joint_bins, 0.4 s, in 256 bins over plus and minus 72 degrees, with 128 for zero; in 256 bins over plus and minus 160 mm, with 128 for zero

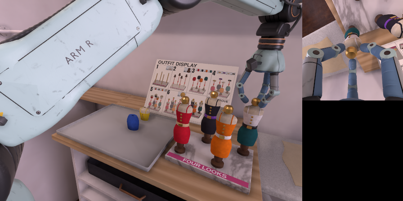R joints 54 42 52 4 83 -69, 380 -504 211, -1 0 -100, 97 26 -1, 36, tips 0 -26 147, 22 13 147, -22 13 147. Torso joints 303. Base. Camera -143 -244 385, 93 11 -36, 13 -99 3

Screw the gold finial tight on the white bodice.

128 126 131 128 126 43 59 128 130 127 126 127 127 130 127 127 128 128 128 128
